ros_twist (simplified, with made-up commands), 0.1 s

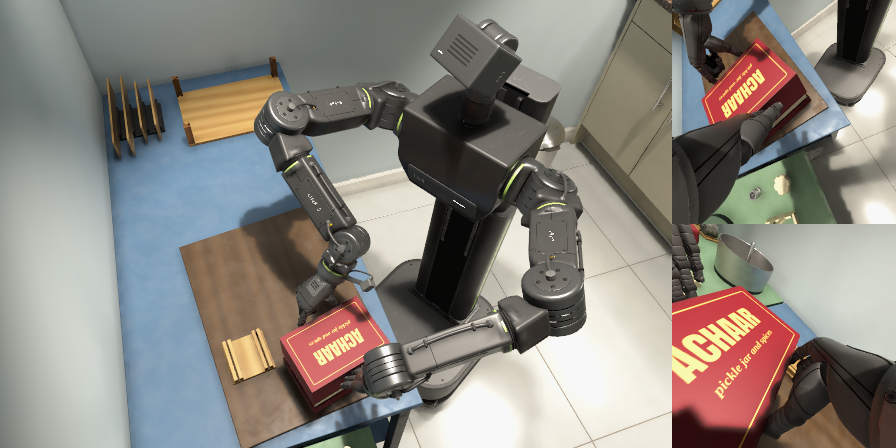R 528 -18 126, 2 8 -100, 96 -26 0, 52, tips 13 -6 103, 13 81 106, 5 37 63, -8 34 56, -18 32 50. L 580 210 149, 11 43 -90, 23 87 45, 25, tips 47 -87 63, 22 -121 81, 4 -129 86, -15 -122 82, -34 -103 72. Base. Camera 896 378 1163, -45 -41 -79, -68 73 0

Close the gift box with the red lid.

right_twist: {linear: {x: -0.004, y: -0.004, z: -0.050}, angular: {x: 0.00, y: 0.00, z: 0.00}}
right_gripper: {position: 0.050}
right_thumb: {thumb_x: 0.000, thumb_y: 0.000, thumb_z: 0.000}
right_index: {index_x: 0.000, index_y: 0.000, index_z: 0.000}
right_middle: {middle_x: 0.000, middle_y: 0.000, middle_z: 0.000}
right_ring: {ring_x: 0.000, ring_y: 0.000, ring_z: 0.000}
right_little: {little_x: 0.000, little_y: 0.000, little_z: 0.000}
left_twist: {linear: {x: 0.002, y: 0.001, z: -0.049}, angular: {x: 0.00, y: 0.00, z: 0.00}}
left_gripper: {position: 0.031}
left_thumb: {thumb_x: 0.000, thumb_y: 0.000, thumb_z: 0.000}
left_index: {index_x: 0.000, index_y: 0.000, index_z: 0.000}
left_middle: {middle_x: 0.000, middle_y: 0.000, middle_z: 0.000}
left_ring: {ring_x: 0.000, ring_y: 0.000, ring_z: 0.000}
left_little: {little_x: 0.000, little_y: 0.000, little_z: 0.000}
cmd_vel: {linear: {x: 0.000, y: 0.000}, angular: {z: 0.00}}
